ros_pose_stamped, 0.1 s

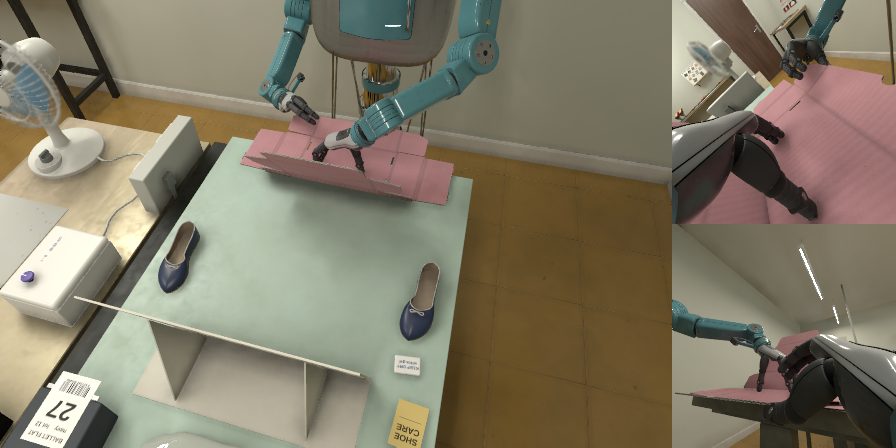R 318 -116 40, 30 90 -31, 72 0 70, 47, tips 12 14 124, 21 76 125, 4 77 125. L 457 -8 17, -4 -3 -100, 2 100 -3, 96, tips 15 10 124, 21 -104 125, 4 -103 126. Base. Camera 1297 244 850, -60 -19 -78, -28 96 -3
right_pose: {position: {x: 0.3178, y: -0.1158, z: 0.0396}, orientation: {x: -0.412, y: -0.695, z: -0.575, w: 0.125}}
right_gripper: {position: 0.0475}
right_thumb: {thumb_x: 0.0123, thumb_y: 0.0137, thumb_z: 0.1242}
right_index: {index_x: 0.0214, index_y: 0.0759, index_z: 0.1249}
right_middle: {middle_x: 0.0040, middle_y: 0.0765, middle_z: 0.1252}
left_pose: {position: {x: 0.4565, y: -0.0085, z: 0.0173}, orientation: {x: -0.009, y: -1.000, z: 0.016, w: 0.021}}
left_gripper: {position: 0.0960}
left_thumb: {thumb_x: 0.0150, thumb_y: 0.0102, thumb_z: 0.1236}
left_index: {index_x: 0.0209, index_y: -0.1036, index_z: 0.1249}
left_middle: {middle_x: 0.0040, middle_y: -0.1032, middle_z: 0.1258}
base: {forward: 0.0000, left: 0.0000, turn_left: 0.000}

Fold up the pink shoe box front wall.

right_pose: {position: {x: 0.3356, y: -0.1145, z: 0.0583}, orientation: {x: -0.480, y: -0.679, z: -0.524, w: 0.184}}
right_gripper: {position: 0.0351}
right_thumb: {thumb_x: 0.0163, thumb_y: 0.0177, thumb_z: 0.1242}
right_index: {index_x: 0.0213, index_y: 0.0755, index_z: 0.1249}
right_middle: {middle_x: 0.0040, middle_y: 0.0766, middle_z: 0.1252}
left_pose: {position: {x: 0.4554, y: -0.0071, z: 0.0059}, orientation: {x: -0.006, y: -1.000, z: -0.003, w: 0.025}}
left_thumb: {thumb_x: 0.0157, thumb_y: 0.0099, thumb_z: 0.1238}
left_index: {index_x: 0.0215, index_y: -0.1032, index_z: 0.1247}
left_middle: {middle_x: 0.0016, middle_y: -0.1107, middle_z: 0.1258}
base: {forward: -0.0001, left: 0.0000, turn_left: 0.000}
